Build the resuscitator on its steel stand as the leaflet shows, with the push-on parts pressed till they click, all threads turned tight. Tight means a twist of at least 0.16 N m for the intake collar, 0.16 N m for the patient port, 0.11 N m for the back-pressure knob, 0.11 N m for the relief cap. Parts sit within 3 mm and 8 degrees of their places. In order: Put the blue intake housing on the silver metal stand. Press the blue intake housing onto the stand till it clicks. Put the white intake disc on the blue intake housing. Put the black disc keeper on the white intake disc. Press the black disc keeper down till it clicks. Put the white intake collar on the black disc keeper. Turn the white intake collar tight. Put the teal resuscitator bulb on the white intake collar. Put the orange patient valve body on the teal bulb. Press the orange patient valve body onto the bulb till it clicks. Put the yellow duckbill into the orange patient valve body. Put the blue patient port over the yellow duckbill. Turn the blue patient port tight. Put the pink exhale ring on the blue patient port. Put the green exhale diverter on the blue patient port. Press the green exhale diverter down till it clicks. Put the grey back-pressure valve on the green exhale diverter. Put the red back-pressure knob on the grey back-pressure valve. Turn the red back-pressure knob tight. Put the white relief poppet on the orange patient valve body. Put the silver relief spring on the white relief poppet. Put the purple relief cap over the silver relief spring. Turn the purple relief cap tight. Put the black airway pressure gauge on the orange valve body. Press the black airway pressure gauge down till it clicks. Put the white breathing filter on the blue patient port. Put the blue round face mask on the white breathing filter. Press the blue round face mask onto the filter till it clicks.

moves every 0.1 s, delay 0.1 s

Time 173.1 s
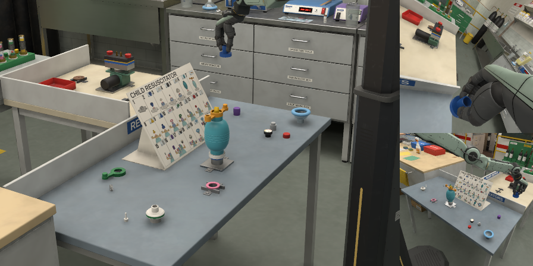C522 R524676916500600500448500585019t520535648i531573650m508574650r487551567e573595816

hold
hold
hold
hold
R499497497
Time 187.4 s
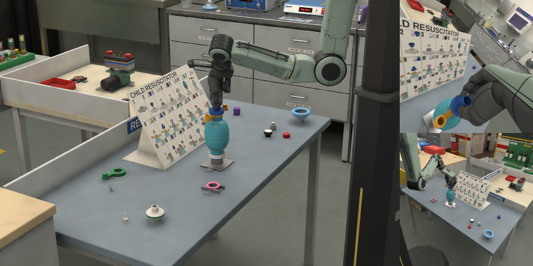C522 R510685768499600501509499600018t519538648i531576649m508576649r487551567e596644733

hold
Rt502512497i499495499m500495499
Rt500502500i500499500m500499500
R500500500500493500500t500499500i500501500m500501500
R501501500500476500500
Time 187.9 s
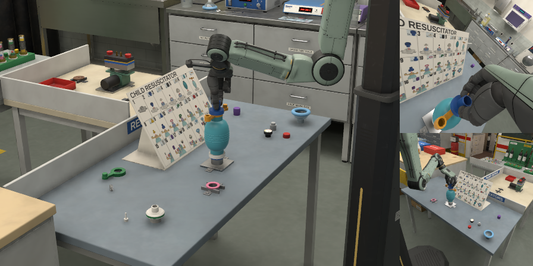C522 R510685768500600500510500599020t519537648i531576649m508577649r487551567e595644733

R501501500499463500500t500500499i500501500m500501500
R502500500500462500500t500499500i500502500m500501500
R501500500500465501500m500502500
R500500500500467501500
R500500500500470501500m500501500
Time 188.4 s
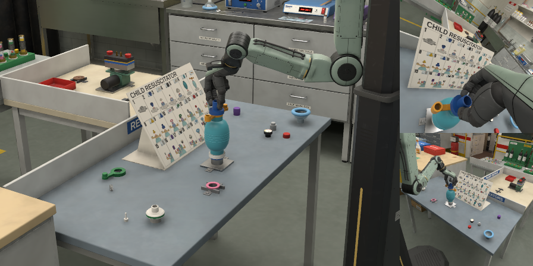C522 R510685768501600500453500589024t519535648i531578649m508578649r487551567e611644732

R500500501500472501500t500499500r500500501
R501500501500473501500i500499500
R501500500500473501500
R500500500500473500500
R500500501500474500500t500499500i500501500r500498505
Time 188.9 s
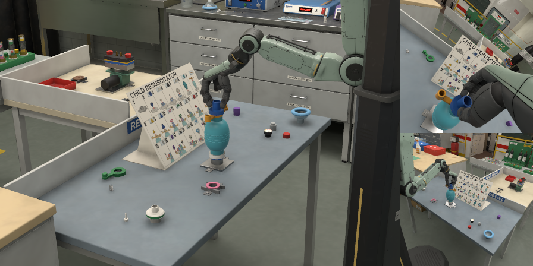C522 R510685768500600500414500551025t519534648i531578649m508579649r487551568e618644728

R500500501500474500500t500498500i500502500m500501500r500497508
R500500501499472500500i500502501m500501501r500497508
R500500501499471500500i500502501r500499507
R500500501500471500500t501499501
R500500500500469500500
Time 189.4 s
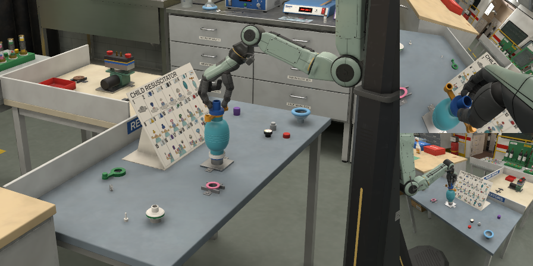C522 R510685768500600500400500501029t519532648i531580650m508580650r487548577e612644728

R500500501500465500500
R500500501500461499500t500501500i500498500m500499500
R500500501500458499500t500502500
R499500501499456499500
R499500501499468499500
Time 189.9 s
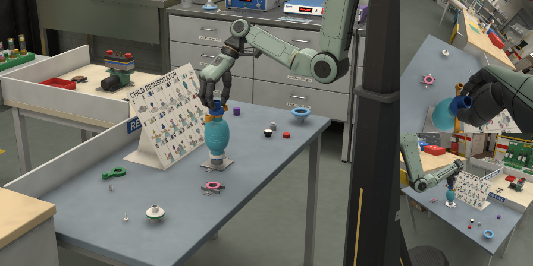C522 R510685769499600501423500437028t519532649i531579650m508580650r487548579e597644739

R500500500500486499500
R501500499500497499500
Rt500501500i500498500m500499500
Rt500504500i500495500m500496500
Rt500505500i500494500m500495500
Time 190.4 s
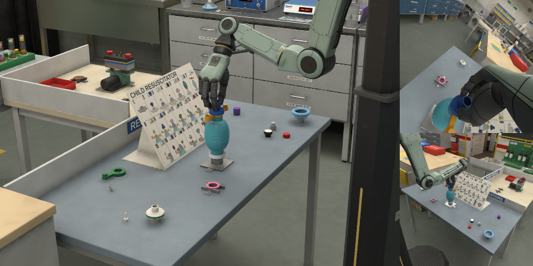C522 R510685769500600500444500417026t520533649i531578650m508579650r487548579e589643745

Rt500506500i500494500m500495500
Rt500502499i500498499m500499499
Rt501511497i499494498m500496498r500501499
Rt502520493i498491496m500492496r500500497
Rt502524492i498488496m500490496r500500496
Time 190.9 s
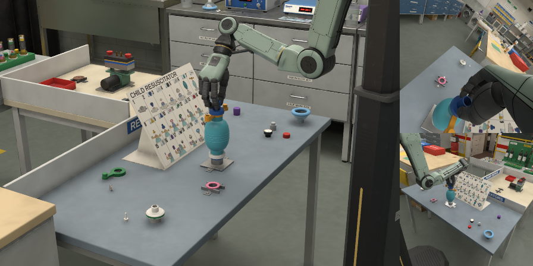C522 R510685769500600500444500417020t520536649i531575650m508576650r487548579e589643745

Rr500500496
R500500500500514500500m499489496r500500497
R500500500500534500500r500500497
R501500499500543500500r500501497
R501500499501542501500
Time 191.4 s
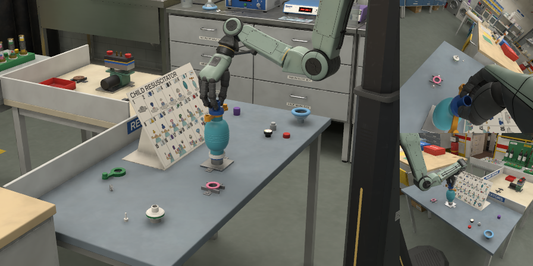C522 R510685769501600499426500433018t520538648i531574650m507575649r487548574e595644740

R500500499501539501500m500490496r500501497
R499500500500535500500
R500500500500532500500t503522493r500501497
R500500500501530501500
R500500499501529501500
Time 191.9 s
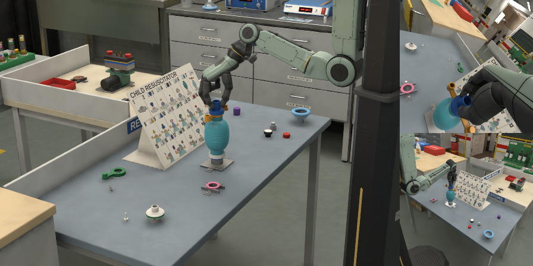C522 R510685769501600499400501498018t519538648i531574650m508575649r487550569e611644728

R500500499501528500500r500502499
R500500500501527500500
R500500500500526500500
R499500499500526500500
R499500500500527500500
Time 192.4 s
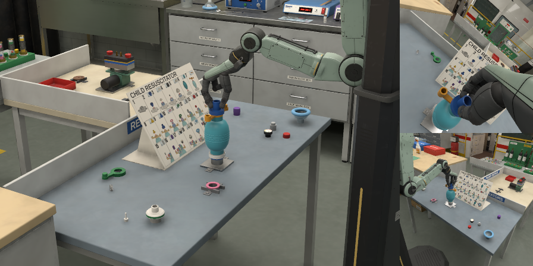C522 R510685768500600500413500549018t519537648i531574650m508575649r487552568e618644727

R500500500500527500500
R500500500500528500500
R499500500500530500500
R499500500500532499500
R500500499500535499500
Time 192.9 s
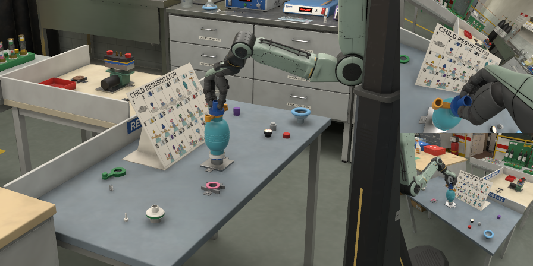C522 R510685768499600500450500587018t519537648i531574650m508575649r487552568e613644731

R499500500500539500500
R499500500499538499500
R499500500499523499500
hold
R501499500t503519494i498490497m500492497
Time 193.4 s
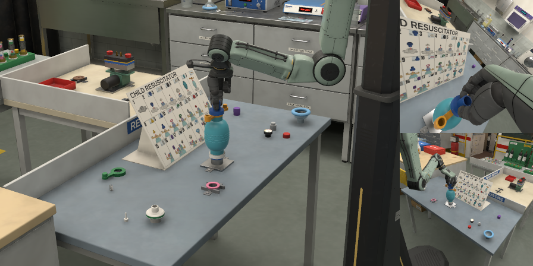C522 R510686768499600500510500600018t519537648i531574650m508575649r487552568e596644733

Rt503516495i498491497m500493497
hold
Rt502511497i499494498m500495498
Rt500503499i500498499m500499499
Rt499500500i500501500m500501500
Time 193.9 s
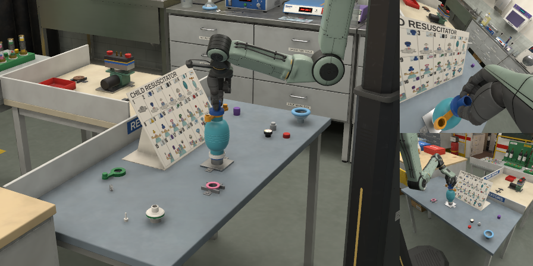C522 R510685768500600500510500599018t520537649i531574650m508575649r487552568e595644733

hold
Rt500499500i500501500m500501500
Ri500501500m500501500
Rt500498500i500502500m500503500
Ri500502500
R500500500500496500500
R500500500500480500500t500497500i500503500m500502500r500498505
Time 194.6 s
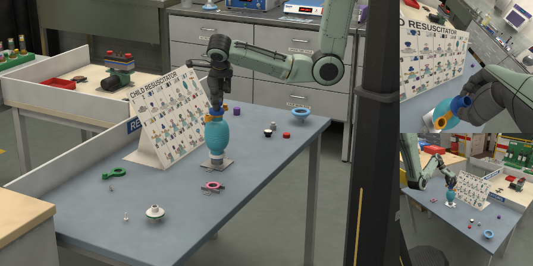C522 R510685768500600500510500599025t519534649i531578650m508579650r487552568e595644733

R501500500500465500500t500498500m500501500r500497508
R502500500500462500500i499502500r500497508
R502500500500464501500r500499506
R500500500500466501500r500499505
R499500500500469501500
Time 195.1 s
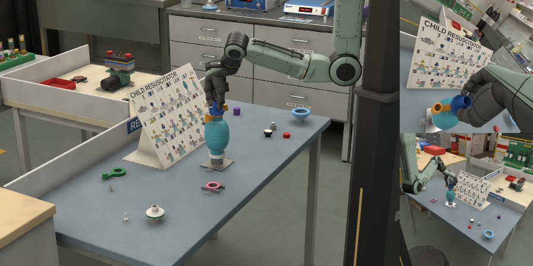C522 R510685768501600500450501587030t519532649i531580650m508581650r487549577e613644731

R500500500500472501500
R501500501500473501500
R501499501500473501500
R501500500500473501500
R500500500500474501500
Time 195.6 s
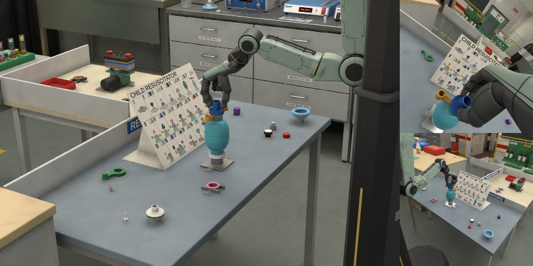C522 R510685768501600500415500553030t519532649i530580650m508581650r487548580e618644728

R499500501500474500500
R499500501500473500500
R500500501500471500500
R500500501500470500500
R500500501499470500500
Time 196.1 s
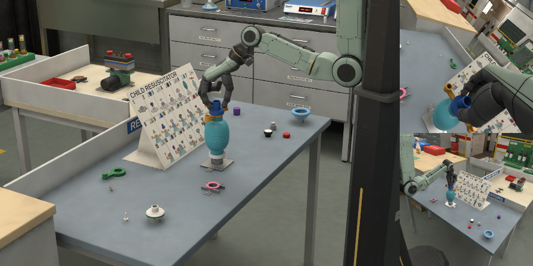C522 R510685768500600501400500503030t519532649i530580650m508581650r487548580e612644728

R500500501499466499500
R500500501500462499500t500501500i500499500
R499500501500459500500t500502500
R500500500500455499500t501507498i500497499m500497499r500500499
R500500500500464499500t500501500i500499500m501500500r500501500
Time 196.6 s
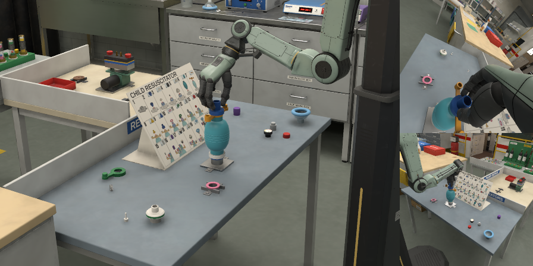C522 R510685769499600500420499440029t519532649i530580650m508581650r487548580e598644738

R500499500499483499500m500499500r500500501
Rr500500501
hold
R500500500t500503500i500497500m500497500
Rt500505500i500495500m500496500
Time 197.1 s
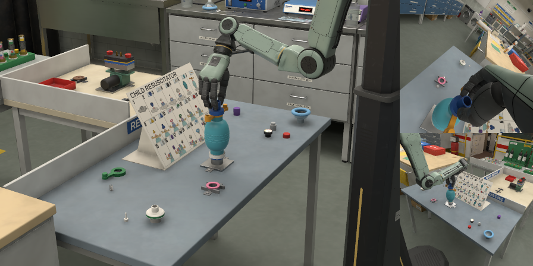C522 R510685769500600500444500417026t519533649i531579650m508579649r487548580e589643745

Rt500505500i500495500m500496500
Rt500499500i500499500m500496500
Rt500504499i500497499m500499500
Rt501513496i499493498m500496498r500500497
Rt502522494i499490497m500493497r500500496
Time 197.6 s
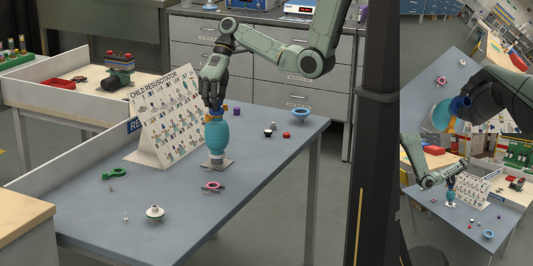C522 R510685769500600500444500417022t519535649i531576650m508575650r487548580e589643745

Rt502517495i499492497m500494497
R500501500500510500500r500500496
R501501499500530500500i498492498m500493498
R501500499501542500500t502516495i498491498m499493497r500500497
R501500499501542500500t502519494i498490497m499492497r500501497
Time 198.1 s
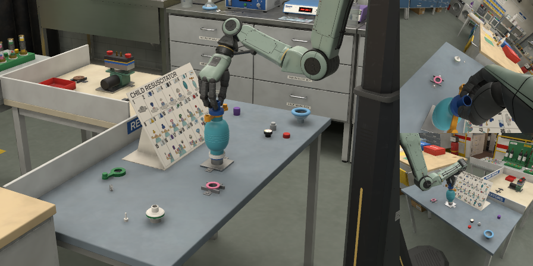C522 R510685769500600500428500431018t520538648i531575650m508576649r487548574e594644741

R500501499500540501500t502521493i498489496m499490496r500501497
R499500500500537501500t503522493i498488496r500501497
R500500500501533500500r500501497
R500500499501531500500r500501497
R500500499501529501500
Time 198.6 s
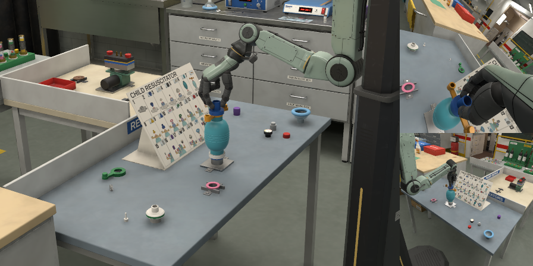C522 R510685769501600500400501496018t519538648i531575650m508575649r487550570e610644729

R500500500501527501500r500502498
R500500500500527500500
R500500500500527500500
R499500500500526500500
R499500499500526500500
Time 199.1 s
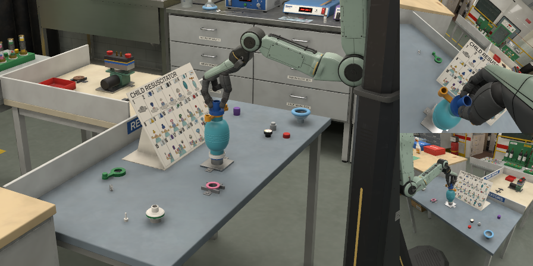C522 R510685768500600500412500548018t519538648i531575650m508575649r487552567e618644727

R500500499500527500500
R500500500500528500500
R499500500500530500500
R499500500500532500500
R499501500500534499500
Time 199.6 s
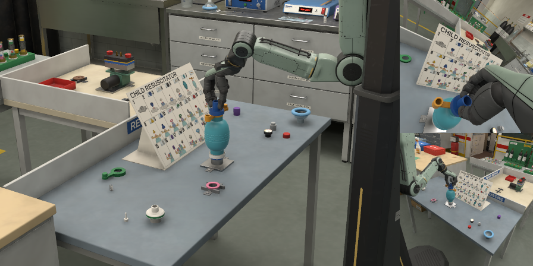C522 R510685768499600500448500586018t519538648i531575650m508575649r487552567e613644731

R499501500500538499500
R499500500500539499500
R499500499500526499500
R499500500499510499500
hold
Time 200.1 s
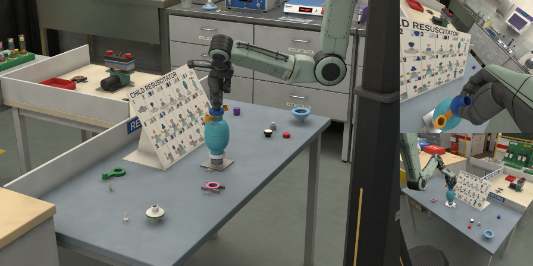C522 R509685768500600501510499599018t519538648i531575650m507575649r487552567e596644733

R501500500t504516495i499491497m500493497
Rt504515496i499492498m500494498
Rt502511497i499494498m500495498
Rt500503499i499498499m500499499
Rt499500500i499500500m500501500
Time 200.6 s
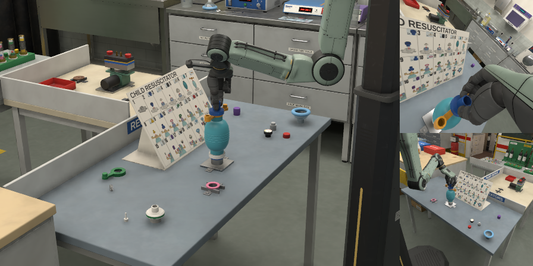C522 R510685768500600500510500599019t520537648i531575650m508575649r487552567e595644733

Rt499500500i500501500
Rt499500500m500501500
Rt500499500i500501500m500501500
Ri500502500m500502500
Rt500498500
R500500500500496500500
R500500500500480500500t500497500i500502500m500502500r500498504
R501500500500465500500i500502500r500498506
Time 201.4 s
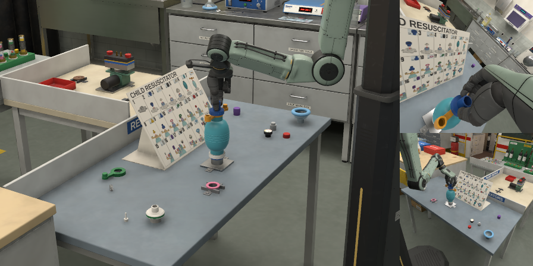C522 R510686768500600500508500600025t519534649i531578650m508579649r487552567e596644733

R502500500500462501500t501498500r500499506
R502499500500464501500r500499507
R500499501500466501500i500501500r500499506
R499500501500469501500r500498505
R500500500500471501500r500499503
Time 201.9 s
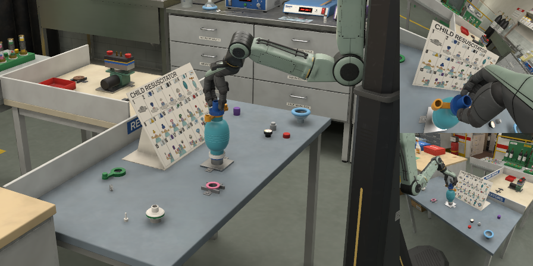C522 R510686768501600500445501584029t519532649i531580650m508580649r487549576e613644731

R501500500500473501500
R500499501500474501500
R500500501500474501500
R500500500500473501500
R500500500500473500500
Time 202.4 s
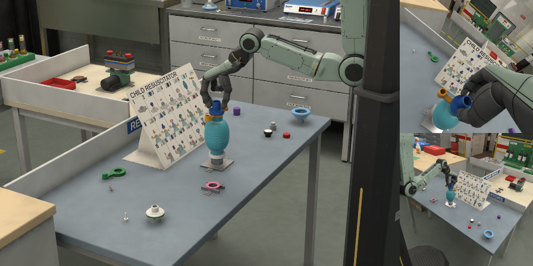C522 R510686768500600500410500544030t519532649i531581650m508580649r487548579e617644727

R500500501500473500500
R500500501500472500500
R500499501500471500500
R500500501500469500500
R500500501499465500500
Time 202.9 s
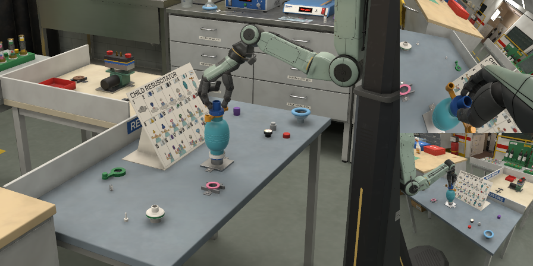C522 R510685768500600500400500492030t519532649i531581650m508580649r487548579e610644729

R500500501499462499500
R499500501500459499500t500501500i500499500
R499500501500456499500t501507498i499496499m500498499r500500499
R500500501500464499500t500501500i500499500m500501500r500500501
R500500500499483499500t501508498i499496499m500497499r500500499
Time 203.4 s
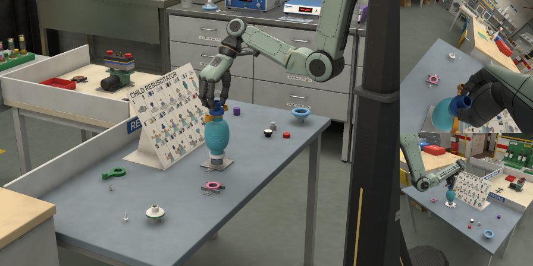C522 R510686769499600500432500427028t520533648i531580650m508580649r487548579e593644742

R500500499499496499500t501514496i499494498m500494498r500500496
Rt502520494i499490497m500490497r500500496
Rr500500496
Rt502518495i499491498r500500497
R500499499501511500500m500494498r500500497
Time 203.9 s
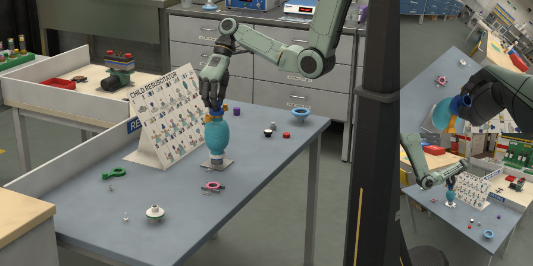C522 R510686769500600499444499417019t520538647i531577649m508576648r487548575e589643745

R501500499501530500500t501512497i499494499m500497499r500501497
R501500499500542500500t502515496i499492498m500495499r500501497
R501500498500543500500t503517495m500494498r500501497
R500500499500540500500t503518494i498491497m500493497r500501497
R500500499500536501500t504520494i498490497m500491497
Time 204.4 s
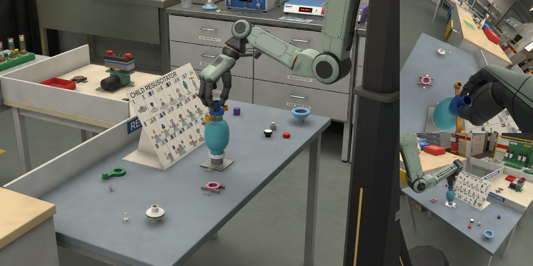C522 R510686769501600500410500457019t519538648i531576649m508576648r487550571e601644735

R500500499501533501500r500501498
R500500499501531500500r500502498
R500500499501530500500
R499500499501528501500
R499500499501527501500
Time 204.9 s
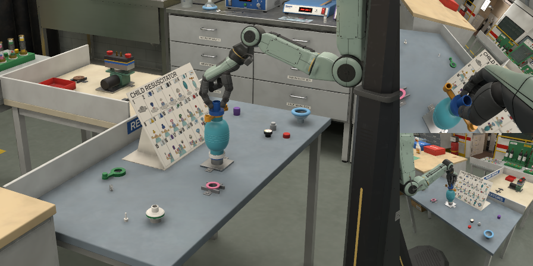C522 R510686768501600500402501518018t519538648i531576649m508576649r487552567e614644727

R500500499500527500500
R499500500500527500500
R499500500501527500500
R499500499501527500500
R499500500500528500500
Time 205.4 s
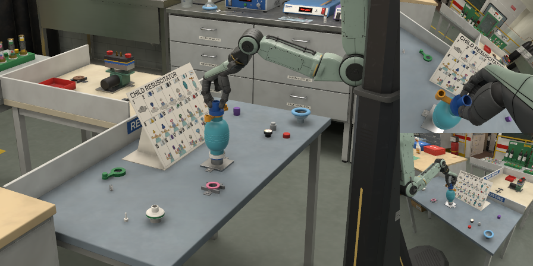C522 R510686768500600500423500564018t519539648i531576649m508576649r487552567e617644729

R499500500500531500500t505520493m499491497
R498500500500533500500
R499500500500534500500
R499500500500538499500
R498500500500540499500
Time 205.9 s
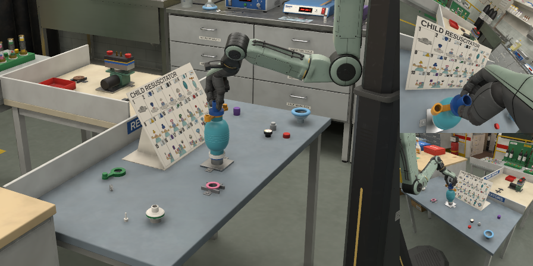C522 R510686768499600499471500596018t520539648i531577649m508575649r487552567e607644732

R498500500501527499500
R499500500501510499500
R499499501500502500500
hold
R499500501t503516495i499491498m500494498
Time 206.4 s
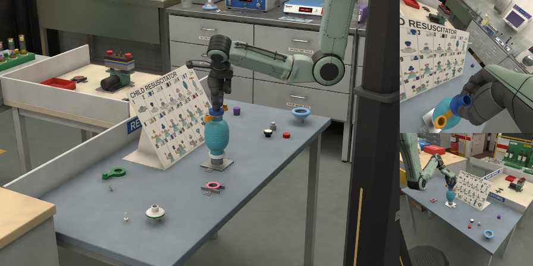C522 R510686768500600500510500599018t520539648i531577649m508575649r487552567e596644733

R499500500t501506498i500497499m500498499
R499500500500498500500t500499500i500501500m500501500
R500500501500484500500
R500500501500467500500i500501500m500501500
R501500500500461500500t501500500i500501500m500501500
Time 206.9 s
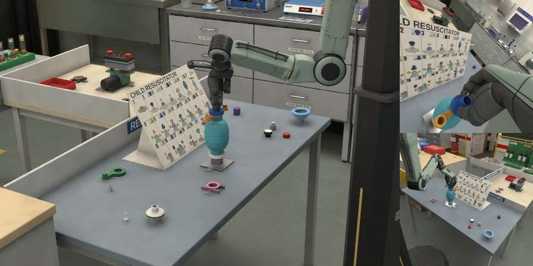C522 R510686768500600500500500600021t520536648i531578650m507576649r487552567e598644733

R501500500500464501500t500498500i500503500m500502500
R501500500500466501500m500502500
R500500500500468501500t499499500i500501500
R500500501500471501500t499499500r500499502
R501500501500473501500t499498500m500501500r500498506
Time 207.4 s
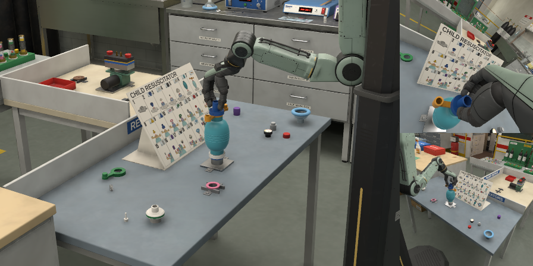C522 R510686768501600500433501574026t521534648i531580650m507579649r487552567e616644730

R501499500500474501500r500497507
R501500500500474500500
R500500501500473500500i500501500r500499505
R500500501500473501500t499499501m501501501r500499504
R500501501500473500500r500500504
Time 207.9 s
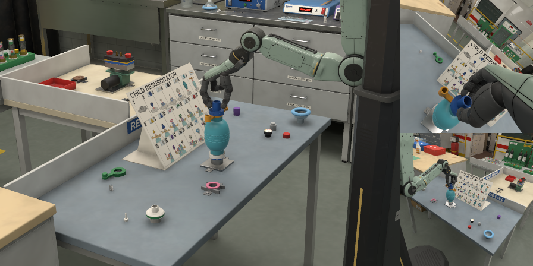C522 R510686768500600500407500536028t520533648i531580650m507580649r487549575e617644727

R500501501500472500500r500500503
R500500501500471500500
R500500500500470500500
R500500500500467499500
R500500501499463499500
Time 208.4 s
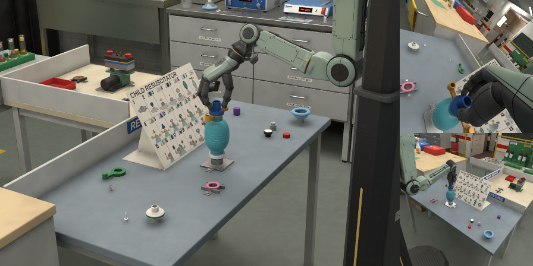C522 R510686768499600501402499483030t519532649i531581650m508581650r487549579e608644730

R500500501499459499500t500502500i500498501m500498500
R499500501500456499500t500505499i499500500m500498499
R499500501500461499500t500501499i500499500m500499500
R500499501499479499500i500499500
R501499499499494499500
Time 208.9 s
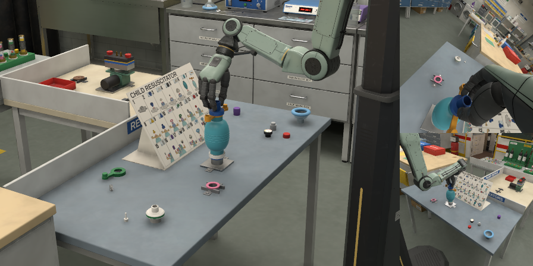C522 R510686769499600500443500418026t519534648i530580650m508579650r487549579e589643744

R501500499
Rt500501501i500498500m500497500
Rt500503501i500494500m500495500
Rt500504500m500495500
Rt500506500i500494500m500495500
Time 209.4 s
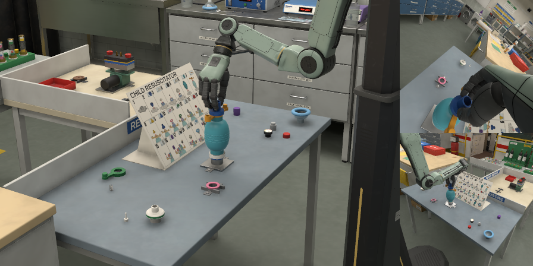C522 R510686769500600500444500417024t519534649i531577650m508577650r487549579e589643745

Rt500504499i500498499m500498499
Rt501513497i499494498m499495498r500500498
Rt502521493i498491496m499491495r500500496
Rt502524492i498489496m499489495
R500500500500507500500i498488496m499489495r500500497
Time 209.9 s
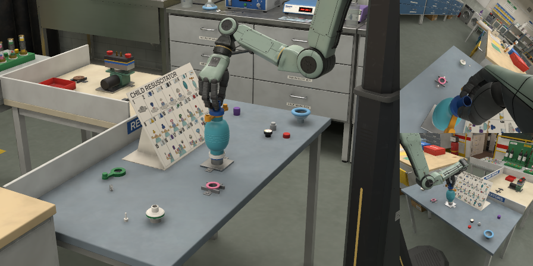C522 R510686769500600500444500417019t519537649i531575650m508575650r487549577e589643745

R500500499501526500500r500500497
R501500499501540500500r500500497
R501500499500543501500m500489496r500500497
R500500499500541501500r500501497
R500500500501537500500
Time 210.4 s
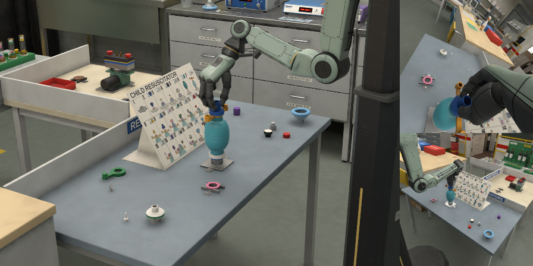C522 R510686769501600499411500455018t519537648i531574650m507575649r487549572e601644735

R500500500501533500500t503522493r500501497
R500500499501531501500
R500500499501529501500
R500500500500528501500r500501498
R500500500500527500500
